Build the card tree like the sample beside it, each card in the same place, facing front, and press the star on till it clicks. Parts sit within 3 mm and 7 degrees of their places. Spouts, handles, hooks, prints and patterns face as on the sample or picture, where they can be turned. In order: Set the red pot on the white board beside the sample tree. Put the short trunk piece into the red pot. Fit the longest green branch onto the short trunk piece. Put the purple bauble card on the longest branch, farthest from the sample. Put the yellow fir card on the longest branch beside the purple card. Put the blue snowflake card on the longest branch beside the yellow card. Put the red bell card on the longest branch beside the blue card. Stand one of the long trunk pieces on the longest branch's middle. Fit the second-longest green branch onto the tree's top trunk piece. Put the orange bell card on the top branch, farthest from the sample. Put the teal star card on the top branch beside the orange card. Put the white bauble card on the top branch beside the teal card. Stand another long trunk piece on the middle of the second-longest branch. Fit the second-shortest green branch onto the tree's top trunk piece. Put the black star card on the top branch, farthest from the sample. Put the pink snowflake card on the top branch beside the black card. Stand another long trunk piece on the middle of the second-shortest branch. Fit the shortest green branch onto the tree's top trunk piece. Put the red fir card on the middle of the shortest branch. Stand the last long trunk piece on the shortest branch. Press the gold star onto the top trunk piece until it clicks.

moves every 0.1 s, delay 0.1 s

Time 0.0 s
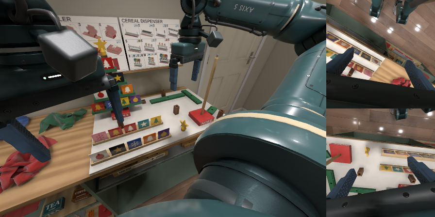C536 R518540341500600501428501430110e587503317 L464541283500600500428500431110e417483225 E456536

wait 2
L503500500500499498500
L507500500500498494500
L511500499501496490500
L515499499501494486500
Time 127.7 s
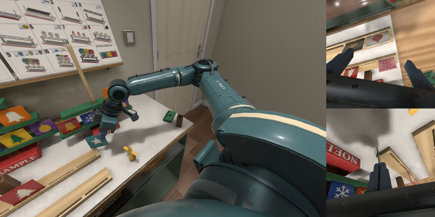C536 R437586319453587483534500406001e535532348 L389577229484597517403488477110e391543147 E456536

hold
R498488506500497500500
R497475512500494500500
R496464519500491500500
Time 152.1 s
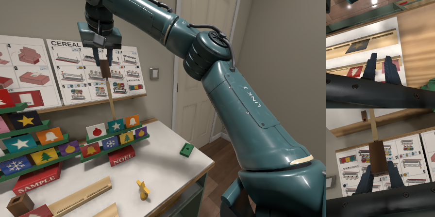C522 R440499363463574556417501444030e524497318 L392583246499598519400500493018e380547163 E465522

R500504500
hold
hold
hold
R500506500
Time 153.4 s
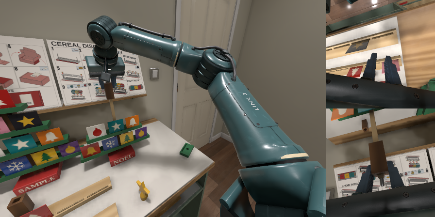C522 R440525363463574556418501443030e533506328 L392584246499598519400500493018e380547163 E465522

R500547500e507516510
R500546500e505516509
R500545500e503516509
R500542500e502515508
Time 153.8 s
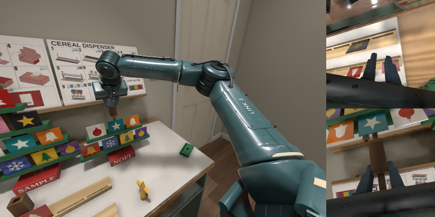C522 R440545364463574556418501443030e536512332 L392583246499598519400500493018e380547163 E465522

R500535500e501512506
R500525500
R500515500
R501506500
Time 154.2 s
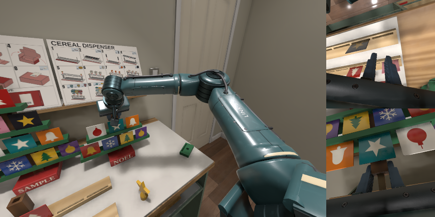C522 R440558364462574555418501443030e536516334 L392583246499598519400500493018e380547163 E465522

R500502500
hold
hold
hold
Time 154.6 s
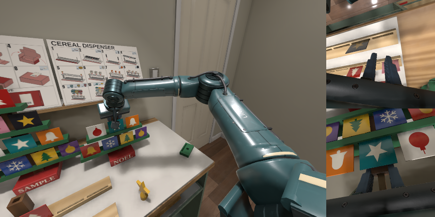C522 R440559364462574555418501443030e536517334 L392583246499598519400500493018e380547163 E465522

R500500500500500500512
hold
hold
hold
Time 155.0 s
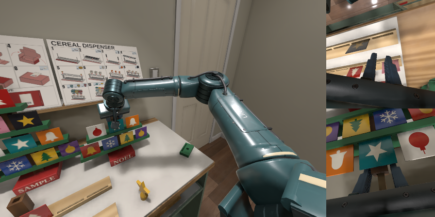C522 R440559364462574555418501443042e536517334 L392583246499598519400500493018e380547163 E465522

R501498499 L500500500500499500540
R506489492 L500500500499494500540
R511479484 L501501499497489499539
R515475480499499500500 L502501499496485499500
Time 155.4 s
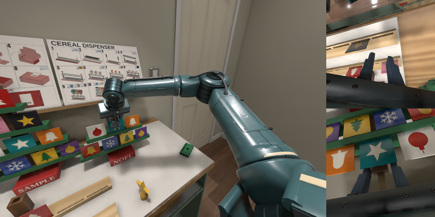C522 R442556361462574555418501443042e538515333 L392583246498598518401500487035e380547164 E465522

R519480480498497498500 L502501498496483499500
R530493481495494496500e529496498 L502500499495482498500
R541507480493492495500e540503499 L503500499495482497500
R548517482492490494500e546511500 L503501499495482497500
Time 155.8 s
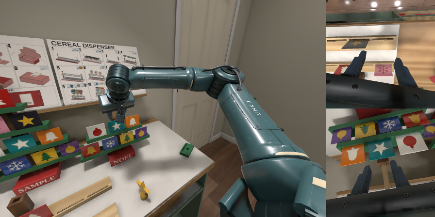C522 R453551353462578550421501438042e551513333 L393584245496599510407500463060e377547169 E465522

R550522483491489493500 L503501498495483497500
R550524484492489493500 L503501498495483497500
R549526485492490492500 L504501498495483496500
R550527486492490492500 L504501499496482496500
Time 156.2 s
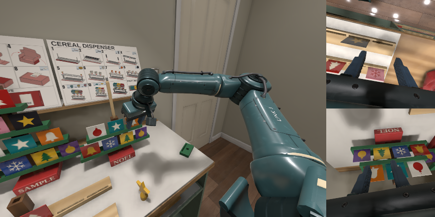C522 R474560346463586535432500427042e570522331 L394584244498600502420500440060e376548173 E465522

R550527486493489492500 L504501499496482496500
R551526486493489491500 L504500499496483495500
R551525486493490491500 L504500499496483495500
R552524486494490491500 L504501499496483495500
